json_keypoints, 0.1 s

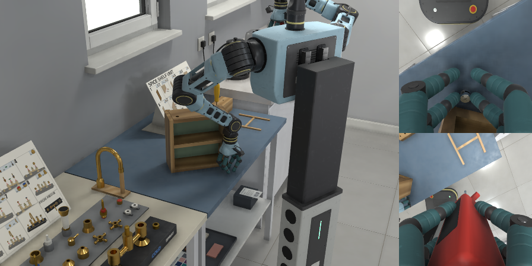R 475 -332 1322, 0 0 -100, 2 -100 0, 21, tips 18 -19 130, 19 19 130, -19 16 130, -19 -16 130. L 308 72 837, 5 0 -100, 2 100 0, 13, tips 19 14 131, 19 -15 131, -19 -15 131, -19 14 131. Base. Camera -1110 1194 1869, 75 -51 -43, -56 -83 0
{"right": {"points": [474.2, -331.7, 1441.8, 474.2, -311.0, 1321.8, 475.2, -352.3, 1321.8], "thumb": [18.5, -18.6, 130.0], "index": [18.6, 19.0, 130.2], "middle": [-18.6, 16.4, 129.9], "ring": [-18.6, -15.9, 129.7]}, "left": {"points": [302.0, 73.0, 956.7, 308.3, 88.7, 836.7, 307.5, 56.2, 836.9], "thumb": [18.5, 14.0, 131.1], "index": [18.6, -14.7, 130.9], "middle": [-18.6, -14.6, 131.3], "ring": [-18.6, 14.1, 131.2]}, "base": [0.0, 0.0, 0.000]}

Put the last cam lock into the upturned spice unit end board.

{"right": {"points": [474.1, -331.4, 1442.9, 474.3, -318.0, 1322.9, 474.9, -344.5, 1322.9], "thumb": [16.7, 7.4, 118.0], "index": [22.6, -20.0, 105.2], "middle": [-14.6, -22.6, 101.9], "ring": [-14.6, 23.1, 101.8]}, "left": {"points": [301.9, 73.1, 956.7, 308.1, 84.3, 836.8, 307.5, 60.8, 836.9], "thumb": [18.5, 9.3, 129.5], "index": [18.6, -7.4, 128.4], "middle": [-18.6, -6.3, 128.3], "ring": [-18.6, 6.3, 128.2]}, "base": [0.1, -0.1, 0.000]}
